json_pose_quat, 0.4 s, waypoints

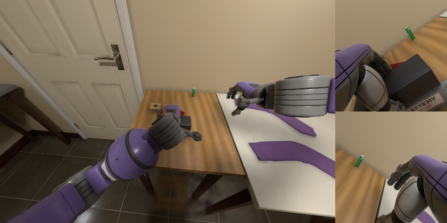R 508 -267 168, 29 -5 -95, 94 -15 30, 61, tips 15 9 124, 24 84 125, 6 85 125, -10 41 66. L 509 -43 71, 31 -5 -95, -94 12 -32, 51, tips 16 -12 124, 21 -78 125, 4 -78 125, -13 -80 121. Camera 187 -3 450, 72 -2 -70, -3 -100 0
{"right": {"position": [0.508, -0.267, 0.168], "rotation": [0.115, 0.751, 0.643, 0.097], "gripper": 0.061, "thumb": [0.015, 0.009, 0.124], "index": [0.024, 0.084, 0.125], "middle": [0.006, 0.085, 0.125], "ring": [-0.010, 0.041, 0.066]}, "left": {"position": [0.509, -0.043, 0.071], "rotation": [0.104, -0.650, 0.742, -0.122], "gripper": 0.051, "thumb": [0.016, -0.012, 0.124], "index": [0.021, -0.078, 0.125], "middle": [0.004, -0.078, 0.125], "ring": [-0.013, -0.080, 0.121]}}

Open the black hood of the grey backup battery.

{"right": {"thumb": [0.015, 0.008, 0.124], "index": [0.024, 0.085, 0.125], "middle": [0.006, 0.084, 0.125]}, "left": {"position": [0.511, -0.032, 0.131], "rotation": [0.109, -0.654, 0.739, -0.123], "gripper": 0.036, "thumb": [0.017, -0.044, 0.117], "index": [0.020, -0.060, 0.122], "middle": [0.004, -0.068, 0.122], "ring": [-0.012, -0.076, 0.121]}}
